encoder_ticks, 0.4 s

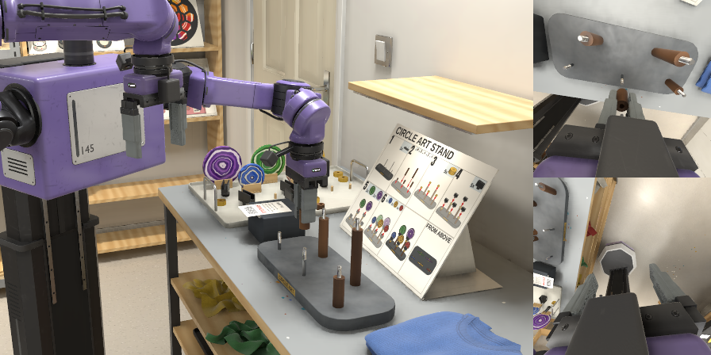R joints 146 39 62 111 98 106 -153, 404 -129 359, 0 0 -100, 0 -100 0, 94. L joints 79 44 103 100 -56 -120 154, 511 171 165, 0 0 -100, 85 -52 0, 21. Torso joints 746. Base. Camera 1250 -943 665, -57 76 -30, 80 60 0
3705,2494,2756,3310,3167,3254,302,94,2951,2548,3223,3189,1410,687,3803,21,746,0,0,2048

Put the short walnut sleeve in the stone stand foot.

3705,2494,2756,3309,3167,3255,301,94,2908,2549,3210,3184,1341,743,3765,13,745,0,0,2048
